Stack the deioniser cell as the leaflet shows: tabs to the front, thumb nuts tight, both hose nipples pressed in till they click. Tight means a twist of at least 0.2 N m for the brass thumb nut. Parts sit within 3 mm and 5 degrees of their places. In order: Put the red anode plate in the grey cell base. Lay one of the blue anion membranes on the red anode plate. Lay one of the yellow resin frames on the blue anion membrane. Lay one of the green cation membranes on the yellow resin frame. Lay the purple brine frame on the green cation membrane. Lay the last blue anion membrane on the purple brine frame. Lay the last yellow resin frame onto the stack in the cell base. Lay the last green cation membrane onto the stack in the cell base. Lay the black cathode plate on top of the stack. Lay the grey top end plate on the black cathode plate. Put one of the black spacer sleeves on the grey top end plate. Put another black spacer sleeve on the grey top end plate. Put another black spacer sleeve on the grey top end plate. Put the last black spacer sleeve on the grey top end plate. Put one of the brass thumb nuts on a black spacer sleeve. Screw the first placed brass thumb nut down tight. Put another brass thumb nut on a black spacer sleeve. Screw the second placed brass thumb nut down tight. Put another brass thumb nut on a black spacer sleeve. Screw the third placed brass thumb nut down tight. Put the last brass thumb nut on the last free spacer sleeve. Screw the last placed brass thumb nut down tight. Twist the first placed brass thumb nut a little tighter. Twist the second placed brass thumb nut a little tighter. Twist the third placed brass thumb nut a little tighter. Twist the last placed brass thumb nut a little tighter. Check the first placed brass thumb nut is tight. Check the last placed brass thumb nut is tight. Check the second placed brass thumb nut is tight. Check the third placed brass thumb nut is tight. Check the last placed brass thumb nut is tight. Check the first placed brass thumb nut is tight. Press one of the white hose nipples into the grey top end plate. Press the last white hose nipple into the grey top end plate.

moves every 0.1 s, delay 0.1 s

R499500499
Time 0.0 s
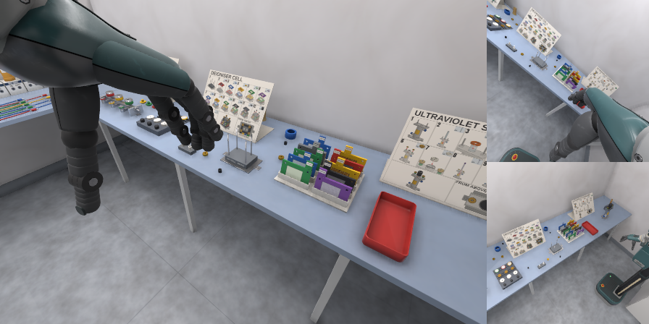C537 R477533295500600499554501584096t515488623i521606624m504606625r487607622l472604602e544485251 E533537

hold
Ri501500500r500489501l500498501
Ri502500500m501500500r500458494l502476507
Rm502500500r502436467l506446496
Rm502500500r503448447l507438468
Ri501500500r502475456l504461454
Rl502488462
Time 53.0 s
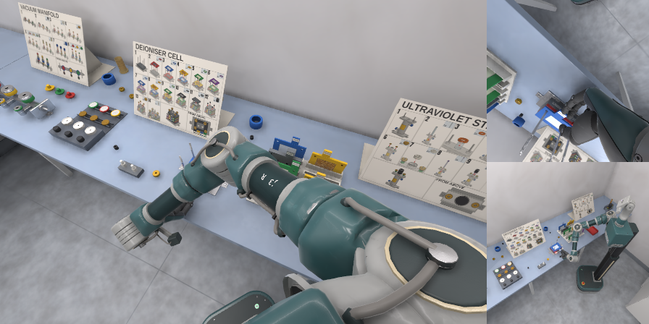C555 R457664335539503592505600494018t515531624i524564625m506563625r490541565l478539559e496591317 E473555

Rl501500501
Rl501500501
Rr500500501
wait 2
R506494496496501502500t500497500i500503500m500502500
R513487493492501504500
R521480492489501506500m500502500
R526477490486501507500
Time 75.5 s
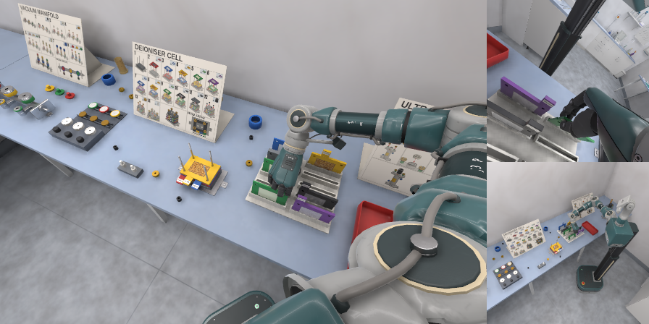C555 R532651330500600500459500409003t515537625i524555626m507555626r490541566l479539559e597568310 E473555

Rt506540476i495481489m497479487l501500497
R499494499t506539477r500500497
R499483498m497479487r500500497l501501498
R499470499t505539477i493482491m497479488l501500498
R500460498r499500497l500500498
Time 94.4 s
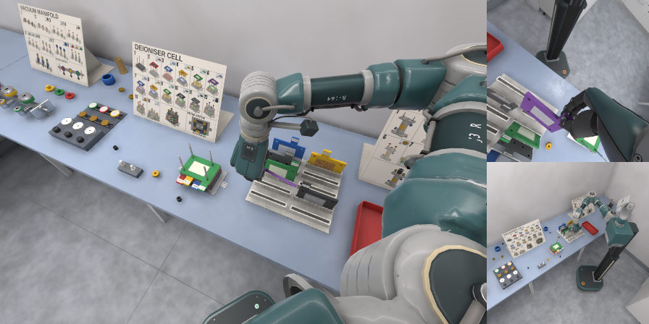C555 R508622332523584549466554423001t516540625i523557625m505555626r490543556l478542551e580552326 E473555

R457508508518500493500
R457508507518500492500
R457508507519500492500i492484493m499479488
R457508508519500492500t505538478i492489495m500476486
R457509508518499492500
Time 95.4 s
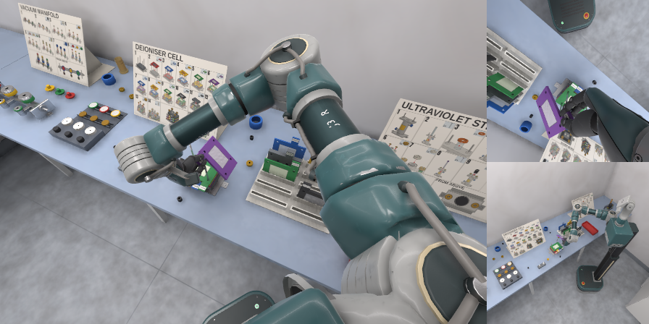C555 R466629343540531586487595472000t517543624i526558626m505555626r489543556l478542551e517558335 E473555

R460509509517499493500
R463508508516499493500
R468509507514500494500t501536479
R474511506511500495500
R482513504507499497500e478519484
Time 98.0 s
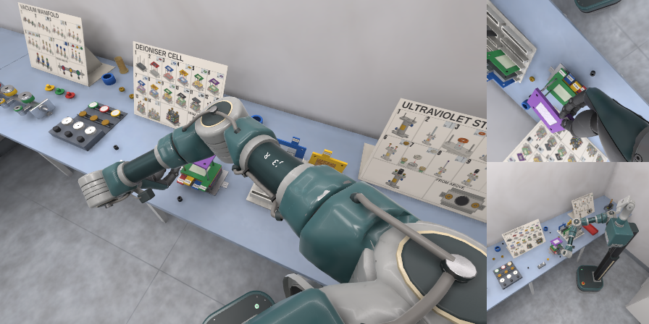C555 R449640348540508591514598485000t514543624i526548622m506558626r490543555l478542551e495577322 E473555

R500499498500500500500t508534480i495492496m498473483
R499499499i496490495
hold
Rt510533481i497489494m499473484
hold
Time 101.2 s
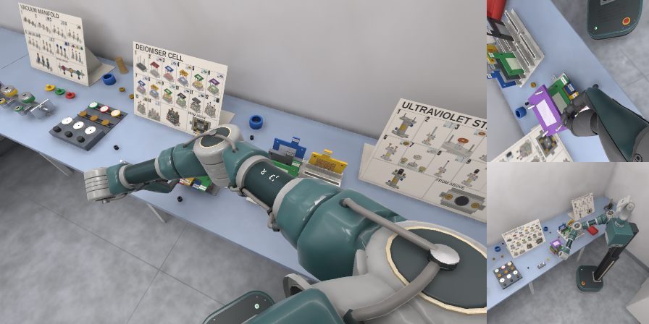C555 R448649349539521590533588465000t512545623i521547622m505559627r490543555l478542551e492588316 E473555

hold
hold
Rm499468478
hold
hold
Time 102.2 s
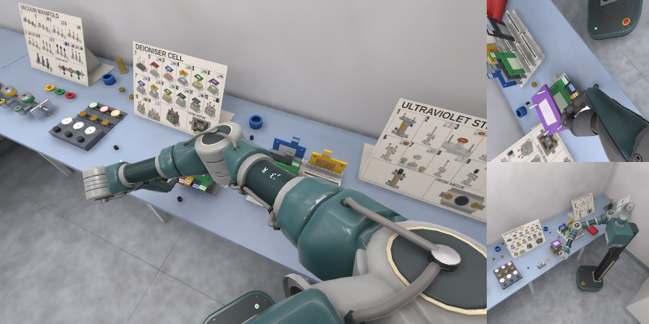C555 R448647349539521590533588465000t514545623i522547622m505559627r490543555l478542551e493587317 E473555

R499497499501500500500t508530483
hold
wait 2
R498499499501500499500
R498501499501500497500
R498504499501500496500
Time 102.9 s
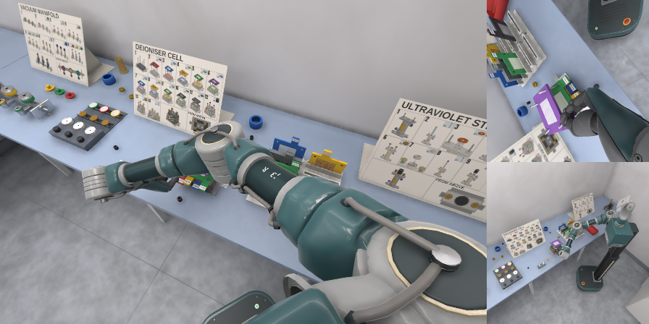C555 R448647349539520590535587466000t514545623i522547622m505559627r490543555l478542551e492587316 E473555

R498505499501500495500
R498505499501500495500
R499505498501499495500
R499505498501499495500
R499505498501499495500
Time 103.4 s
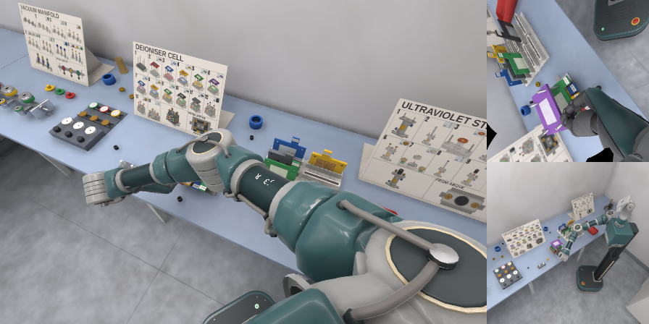C555 R448649349539515591542585467000t513545623i522547622m505558627r490543555l478542551e488589312 E473555

R499505498501500496500
R499506498501500497500
R499506498500500498500
R499506498500500499500
R500499499t507531483i497489493
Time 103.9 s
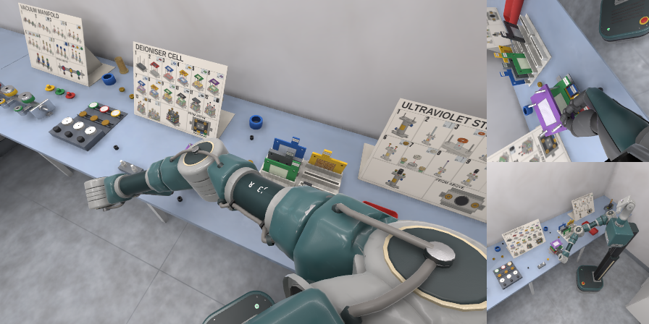C555 R448652349540512591546583468000t513545623i522546622m505558627r490543555l478542551e485591309 E473555

R499497499
hold
Rt506530484i497491495
hold
hold
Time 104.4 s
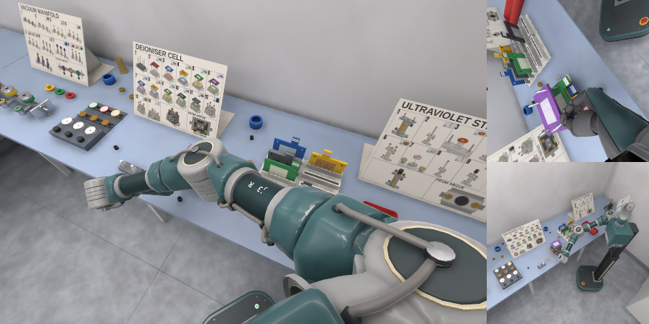C555 R448651349540513591546583468000t515545623i524546622m505558627r490543555l478542551e485590309 E473555

hold
R500501498
R500503498499499499500
R500504498499499498500
R501505498499499498500
R501505498499499499500
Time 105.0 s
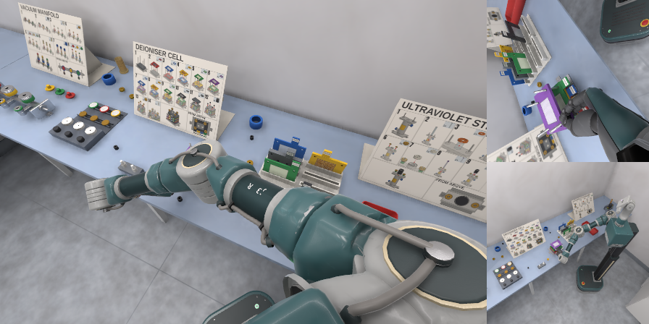C555 R448653349539513591548581467000t515545623i524546622m505558626r490543555l478542551e485591308 E473555

R501505499499499499500
R500504499e500506494
R500504498e500508494
R500505498e500507493
R500505499
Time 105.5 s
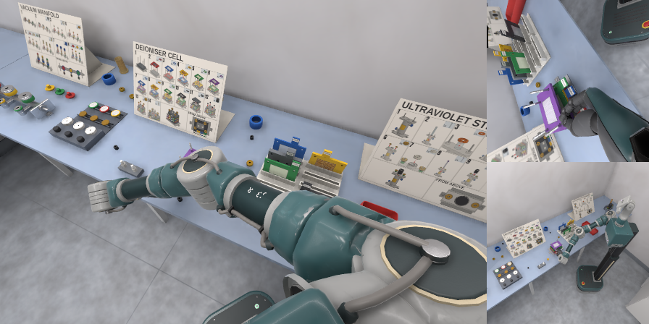C555 R448656348539514591549580467000t515545623i524546622m505557626r490543555l478542551e485594306 E473555

R500505499
R500505498
R500505498
R501504499
R500504499
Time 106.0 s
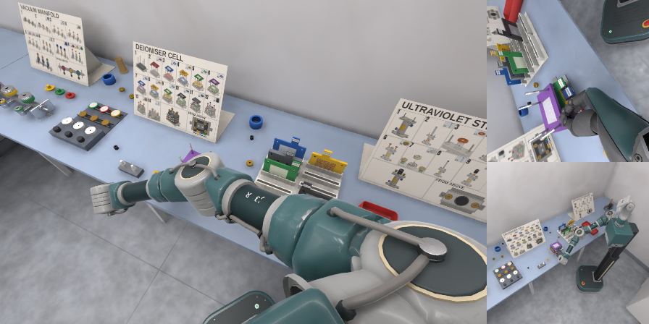C555 R448659348539514591549580467000t515545624i524546622m505557626r490543555l478542551e484595303 E473555

R500505499
Rt503530484m499470478
hold
R501499499m499471479
hold
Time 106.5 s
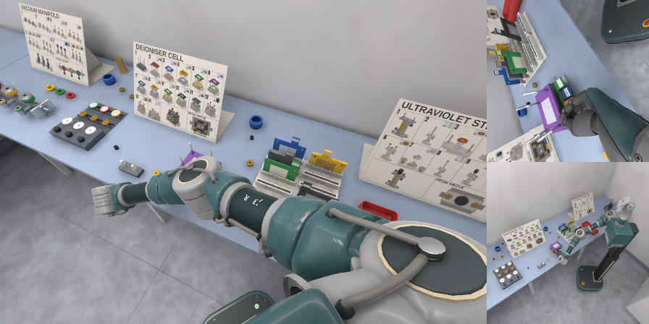C555 R448660349539514591550580467000t515544624i524546622m505557626r490543555l478542551e483596303 E473555

Rm498470478
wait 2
Rm498471479
Rt501518493i497495498m499483490
R501498499t500502500i500499500m500498500
Rt500499500i500501500m499501500
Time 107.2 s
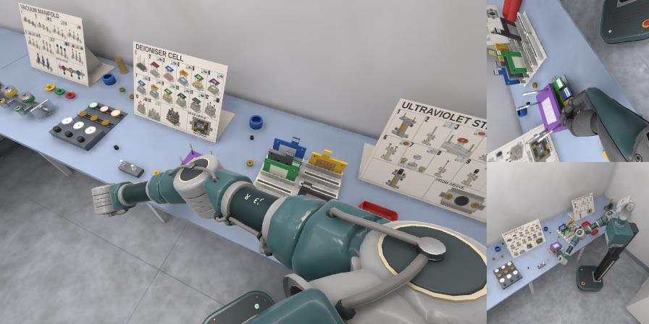C555 R448659349539514591549580467000t516544624i525547622m507558627r490543555l478542551e484596303 E473555

R501497499t500499499i500501499m499501499
R500497498t500498499i500502499m500501499
R499498495t500498499i501503499m500502499
R497499490t500491501i502509502m500507499r500499502l500499501
R495499485t500490501i501514503m500507498r500498506l501498505
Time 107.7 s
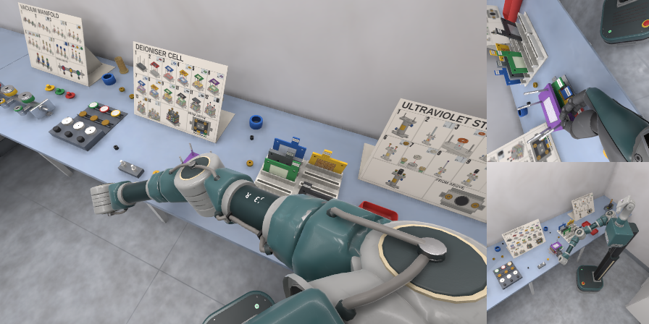C555 R448658348539514591549581467000t515541624i525549622m506561627r490543555l478542551e484595303 E473555

R494499484i498515504m501507499r500498504l500499503
R494499485i498507502m501504499r500497504l501498506
R495500488i498501501m501501500r500498504
R498500493m500498500
Rt500499500m500496500
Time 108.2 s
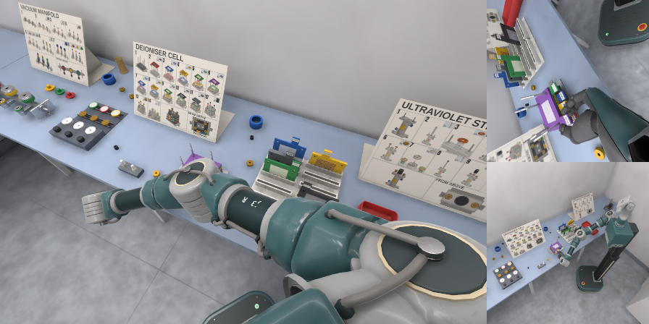C555 R445659342539514591549581467020t515531625i524563626m507569625r490539563l478539558e481596300 E473555

R501499499m500495500r500500502l500500502
hold
hold
Rr500501501
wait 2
R501500499i500501500
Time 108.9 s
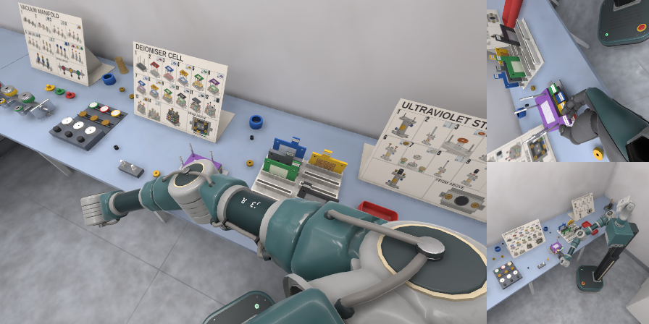C555 R445659341539514591549581467018t515530625i524563626m507563625r490540566l478539560e481596300 E473555

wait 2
R501499499
hold
R504497498499500501500t500497500i500502500m500503500
R510493495496502504500
R518487492492504507500m500502500
R524481491489506510500
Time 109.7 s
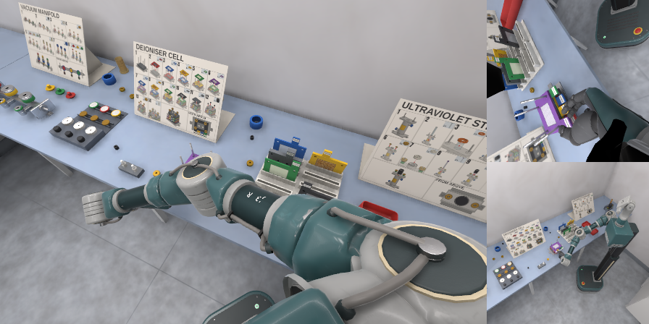C555 R448656340540520589545581462023t514528625i524565626m507566625r490540566l478539560e488595308 E473555

R529477489488506512500e544488541
R531475488487507513500e545481540
R532475487486507513500e545475537
R532475488485508512500e544473532
R534475489485508512500e547470529
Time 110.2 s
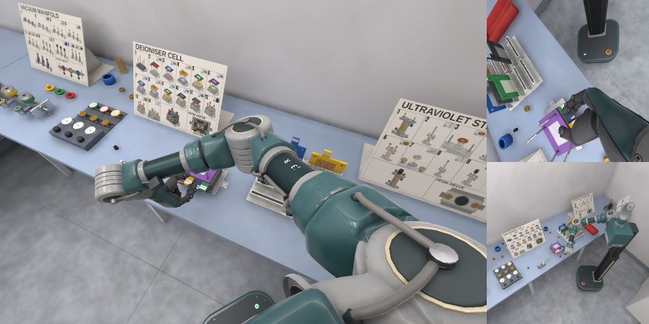C555 R463646333541549577523576440023t514528625i524565626m507566625r490540566l478539560e511586327 E473555

R535476491485508513500e550469525
R537478494485508513500e556471520
R539481499485508513500e563479513
R543485507485508513500
R547490518485508512500
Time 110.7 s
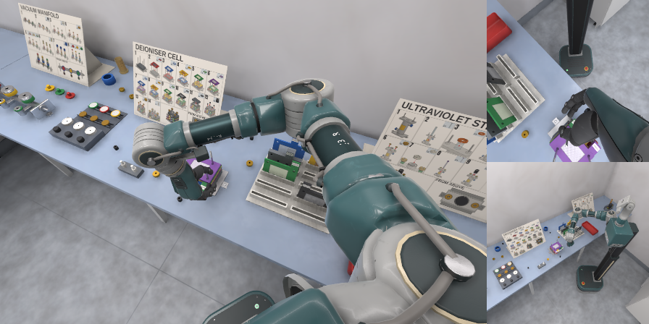C555 R482637331536575556498561421023t514528625i524565626m507566625r490540566l478539560e540574335 E473555

R550494526486507511500
R550499532487506510500
R549501535489506510500
R549502537489506510500
R549502537489506510500
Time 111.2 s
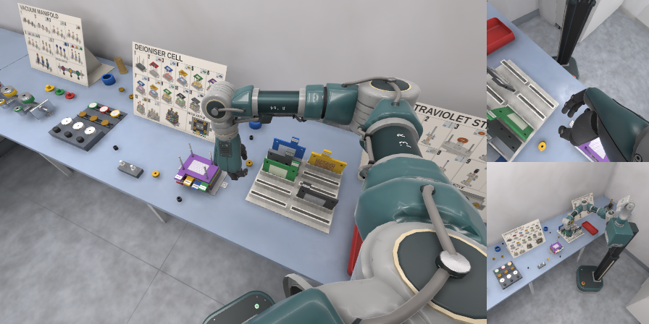C555 R505636347525591534479540411023t515528625i524565626m507566625r490540566l478539560e570571329 E473555

R549502536489505509500
R548502536489505509500
R548502536490505509500
R547503535490505509500
R544502532491504508500
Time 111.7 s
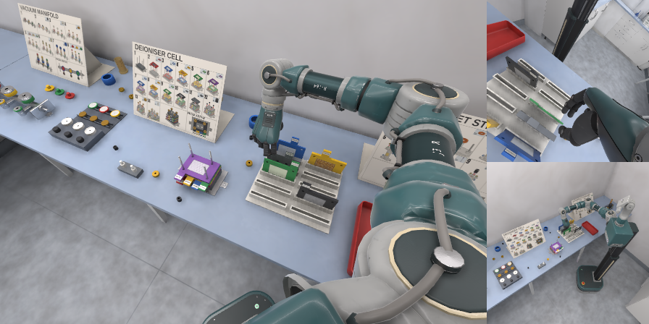C555 R529638365512598514466517408023t515528625i524565626m507566625r490540566l478539560e580569324 E473555

R538501528492504507500
R532501522493503506500
R525501517494503505500
R519501513496502504500
R513500510498501502500
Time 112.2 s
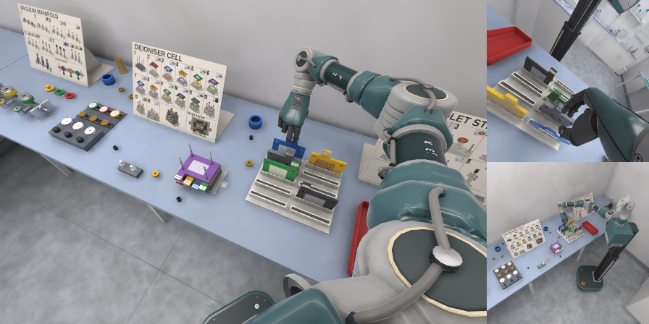C555 R544639376501600502460502409023t515528625i524565626m507566625r490540566l478539560e575571326 E473555

R509500506499501501500
R505499502499501500500
hold
hold
hold
hold
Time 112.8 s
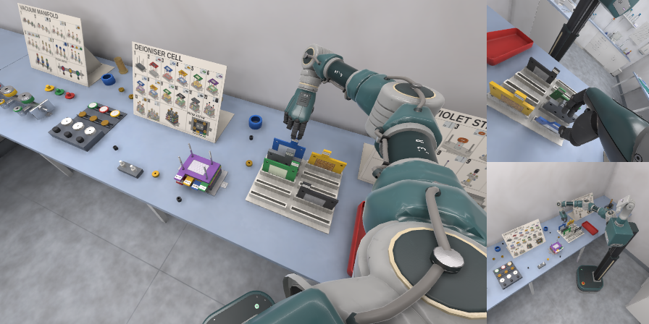C555 R546639378500600500459500409023t515528625i524565626m507566625r490540566l478539560e573571327 E473555

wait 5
R499499498
hold
hold
R497509499
R496519499
R497522499
R499518499
R499516498
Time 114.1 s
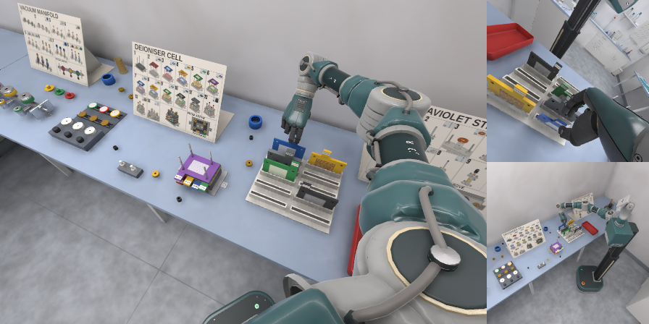C555 R546647379500600500459500409023t515528625i524565626m507566625r490540566l478539560e569575328 E473555

R499515497
R500509497
R500503498
hold
hold
hold
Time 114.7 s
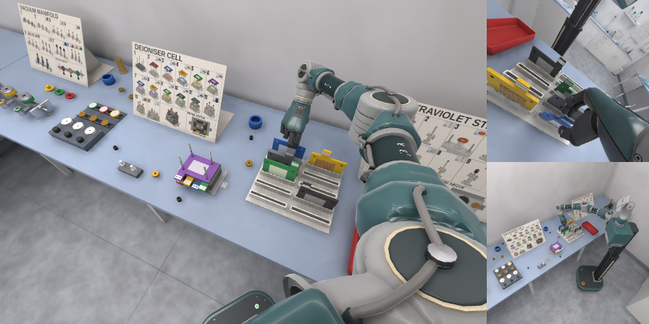C555 R546651379500600500459500409023t515528625i524565626m507566625r490540566l478539560e567577328 E473555

Rt500506500i500494500m500495500
hold
Rt500506500i500494500m500495500
Rt500505500i499494500m500495500
Rt500505500i500494500m500495500
Rt500505500i500494500m500495500
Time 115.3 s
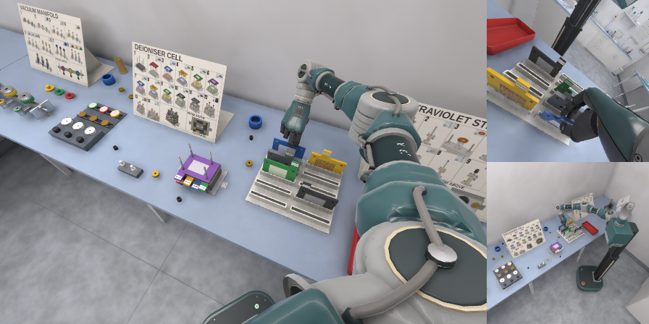C555 R546651379500600500459500409007t515536625i524556626m507558625r490540566l478539560e567577328 E473555

Rt500505500i500494500m500495500
Rt500500499i499498499m500495500
Rt500503499i499497499m500497500
Rt502518493i497490495m499494496r500500499l501500498
Rt504534485i496484493m498488492r500500497
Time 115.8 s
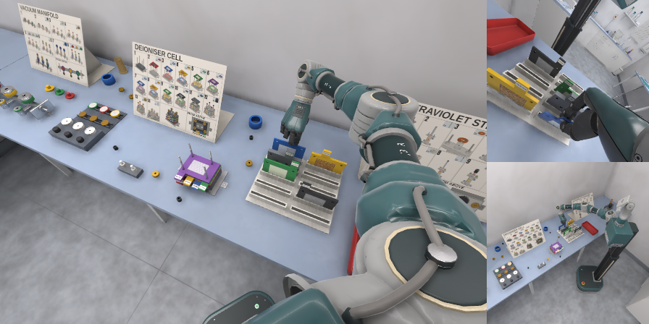C555 R546651379500600500459500409001t515536625i523552626m507553625r490540566l478539560e567577328 E473555

Rt507543475i495480489m498483489l501500497
R499493498t507542476i495480489m499484490r500500497
R499483498i496479489r500500497l501501497
R500471498t506540477
R500462498r500500497l501501498
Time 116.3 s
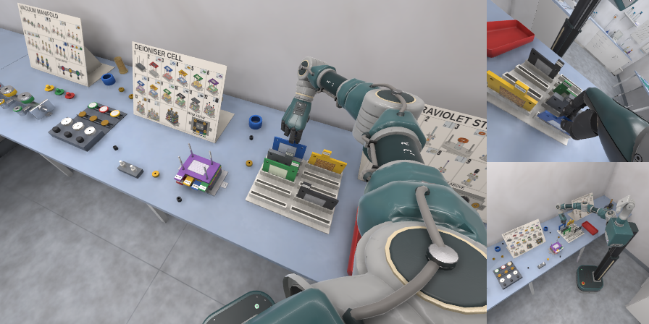C555 R546646378500600500459500409000t515539624i524552626m507553624r490540561l479540555e570574327 E473555

R499455498r500501497l500500498
R499451498
R497450497501500500500r500501497l500500498
R494451495503500499500
R485462490507500497500e516482494
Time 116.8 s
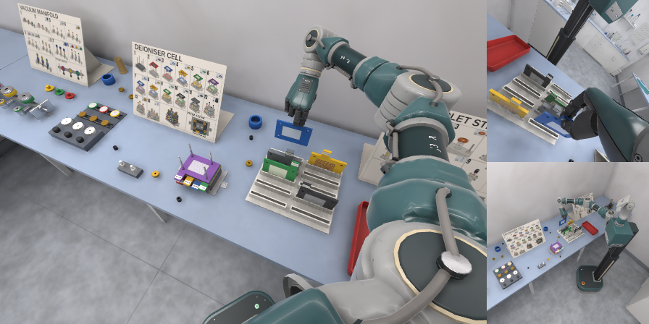C555 R545623378501600502459502409000t515539624i523552626m507553624r490541557l479540553e577565326 E473555

R473479485512500494500r500501499l500501499
R464495481516500492500
R460503480518500492500
R460506481518500493500r499501499l500501499
R461507481517500493500
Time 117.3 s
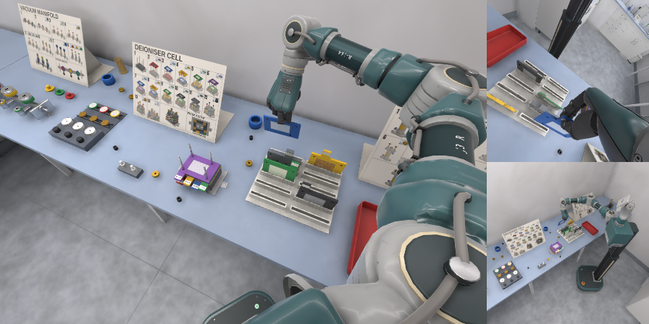C555 R529619371513595528461531413000t514539624i523552626m507553624r490542556l478541551e584562322 E473555

R461507481517500493500
R461507480518500492500
R461507480518500492500
R461508480518500492500
R461508481518500493500
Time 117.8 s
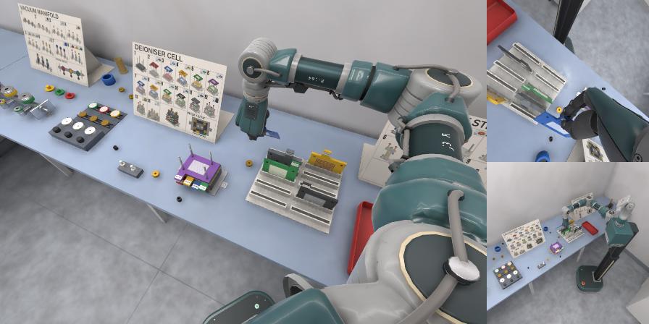C555 R510622363525580555467560427000t514539624i523552626m507553624r490542556l478542551e577564326 E473555

R461508481518500493500e467506515
R461508481518500492500
R461508481518500492500
R461508481518500492500
R462509481518500492500
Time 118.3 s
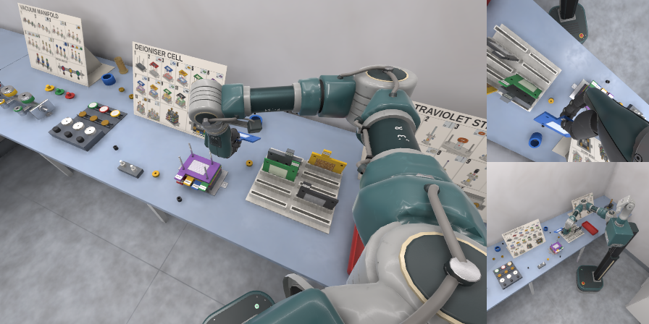C555 R492626356534555576477583450000t514539624i523552626m507553625r490542556l478542551e557568334 E473555

R462509481518500492500
R462509481518500492500e442509504
R462509482518500492500e436501501
R462509483518500492500e433492498
R463509483517500492500e433489493
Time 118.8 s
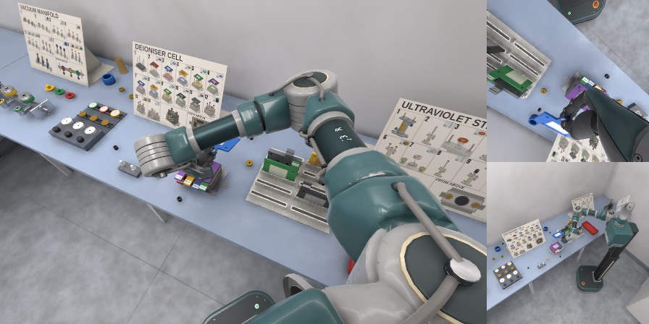C555 R474630348540524588490597478000t514539624i523552626m507553625r490542556l478542551e527571335 E473555

R467508484515499493500e436490488
R472508486513499494500e448500485
R478510489511500495500e463509485
R484513492508500497500e475512487
R492514495
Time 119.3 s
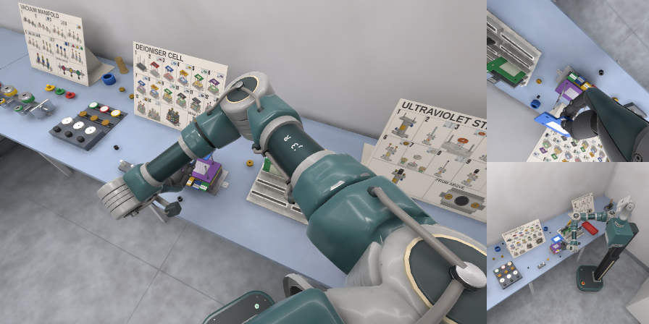C555 R461634342541501591500600499000t514539624i523552626m507553625r490542556l478542551e504572329 E473555

R497512498
R500508499
R500504499
R500501499
hold
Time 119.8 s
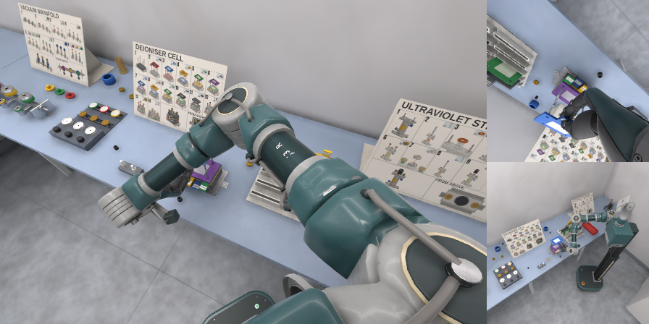C555 R460638342541500591500600500000t514539624i523552626m507553625r490542556l478542551e502574327 E473555

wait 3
Rt506538478i495479489m498482489r500501500
hold
hold
R500505499502499501500
R500511499504499502500
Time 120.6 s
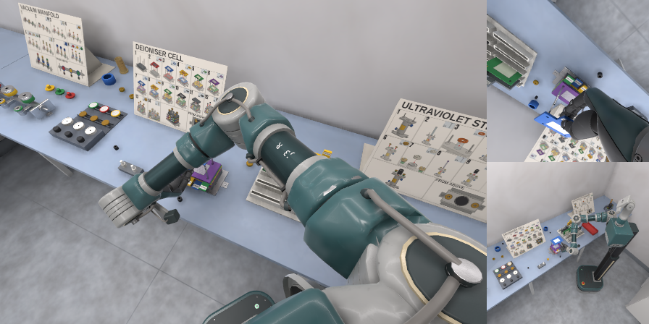C555 R460638342541500591499600501000t514540624i523553626m506553625r490543556l478542551e502574327 E473555

R500514498504498502500
R500513498503498502500
R500512499
R500512499
R500511499
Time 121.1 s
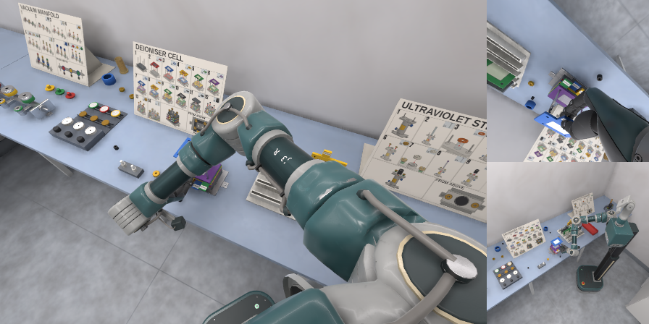C555 R460645342539497592496600505000t514540624i523553626m506553625r490543556l478542551e502578326 E473555

R500511498
R500506499
hold
hold
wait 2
R499501499
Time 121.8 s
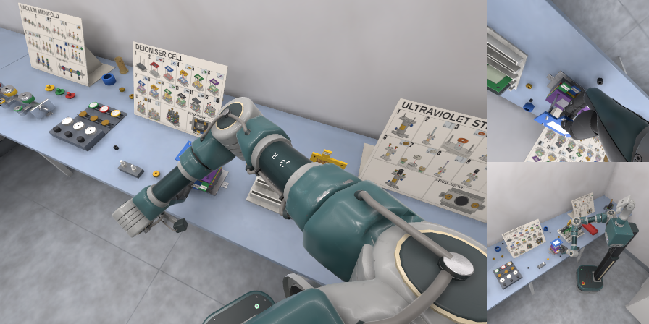C555 R461648342539497592496600505000t514540624i523553626m506553625r490543556l478542551e501580325 E473555

R499503499
R500505498
R500505498
R500505499499500500500
R500505499
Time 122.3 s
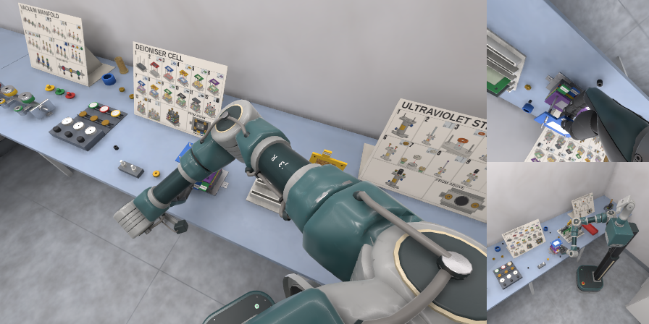C555 R460650342539498592496600504000t514540624i523553626m506553625r490543556l478542551e501581324 E473555

R500505499
R500505499
R500505499t505538479
R500505499
R500506499
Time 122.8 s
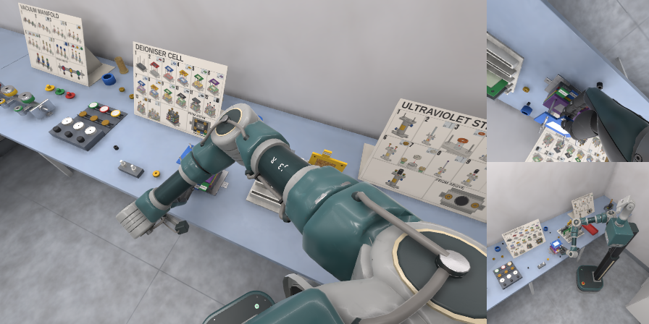C555 R461653342539498592496600504000t514539624i523552626m506554625r490543556l478542551e501583324 E473555

R500506499
R500506498
R499505498
R499505499
R500504499
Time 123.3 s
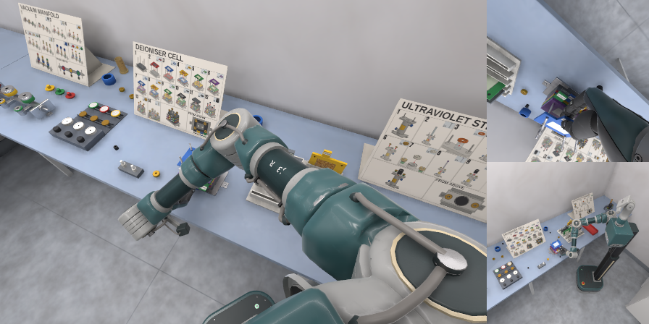C555 R460656342539498592496600504000t514539624i523552626m506554625r490543556l478542551e500585323 E473555

R500505499
R500505499
R500505499
R500505498
R499505498
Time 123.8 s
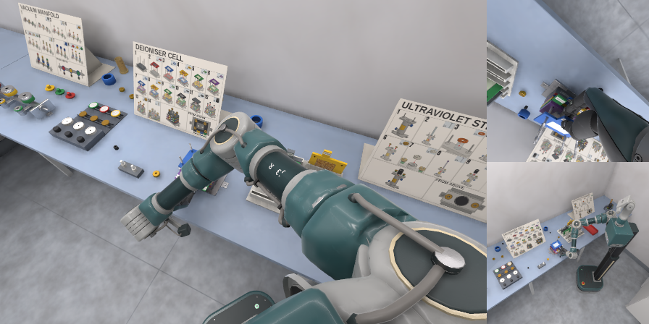C555 R461659342539498592496600504000t514539624i523552626m506554625r490543556l478542551e500587322 E473555

R499505499
R499505499
R500506499
R500504499
hold
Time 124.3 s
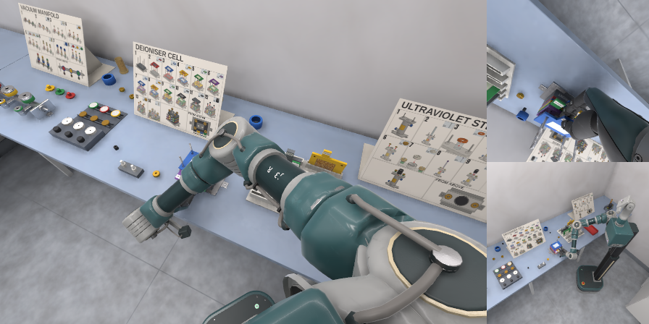C555 R460661342539498592496600504000t514539624i523552626m506553624r490543556l478542551e500588321 E473555

hold
Rt504530486i496484493m499487493
R500500499t501511497i499494498m500495498
R500499499t500499500i501500500m501501500
R498498500t501499500i504500500
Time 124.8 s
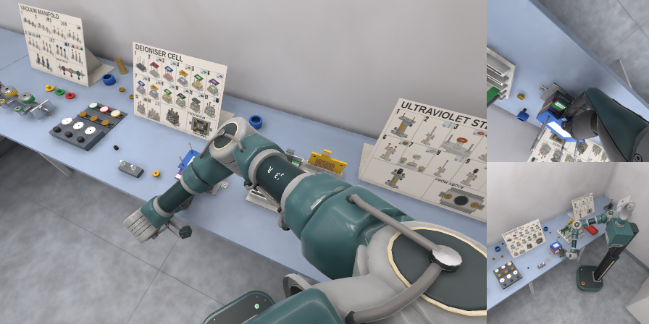C555 R460661342539498592496600503001t514537625i522554626m504553625r490543556l478542551e499588321 E473555

R498498497t500499500i501502500m501503500
R498499492t500500499i500503500m500504500
R496499488t500496499i500507499m500508500r500499501l500499501
R494499485t501494499i500508499m501510500r500499502
R493499484t501495500m501507500r500498506l501498505
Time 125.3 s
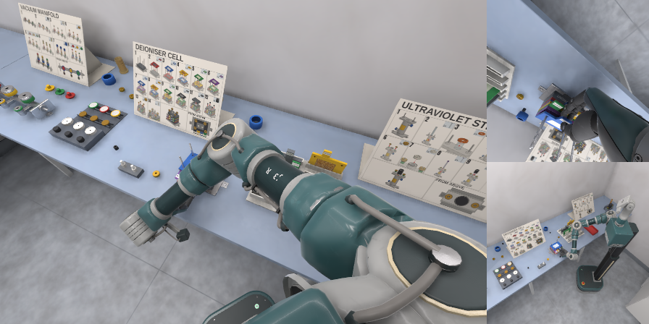C555 R459661339539498592496600504010t514534624i523558626m505559625r490543556l478541551e499588320 E473555

R493500485i501503500r500499504l501499503
R496500491m500499500r500497504l501499506e497506495
Rr500499505
Rl500499504
Rl500500502
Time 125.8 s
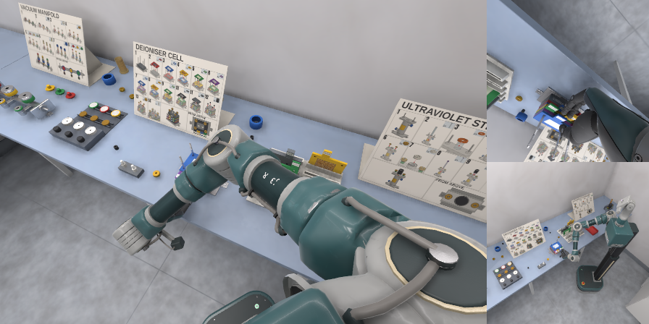C555 R457661335539498592496600504018t515530624i524563625m506563625r490540565l479539559e497591318 E473555

hold
Rr500500501
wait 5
R500500499
hold
hold
R507494496496500501500t500498500i500503500m500503500
R514488493492500503500
R522482491488500505500
